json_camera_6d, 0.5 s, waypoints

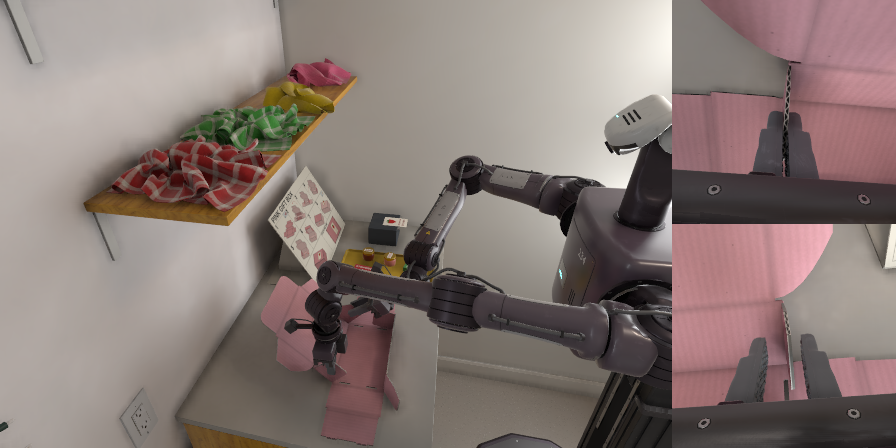R 53 248 1195, -76 44 48, 22 -52 82, 26. L -10 366 1032, 9 85 52, 23 -52 82, 2. Base. Camera 911, -5 -85 -53
{"right": {"position": [0.053, 0.248, 1.195], "rotation": [-0.612, -0.732, -0.298, 0.225, -0.523, 0.822], "gripper": 0.026}, "left": {"position": [-0.010, 0.366, 1.032], "rotation": [-0.970, -0.045, 0.238, 0.226, -0.522, 0.822], "gripper": 0.002}, "base": [0.000, 0.000, 0.000]}

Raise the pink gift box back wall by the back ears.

{"right": {"position": [0.083, 0.200, 1.213], "rotation": [-0.613, -0.732, -0.298, 0.225, -0.524, 0.822], "gripper": 0.026}, "left": {"position": [-0.001, 0.370, 1.030], "rotation": [-0.973, -0.171, 0.157, 0.224, -0.520, 0.824], "gripper": 0.000}, "base": [0.000, 0.000, 0.000]}
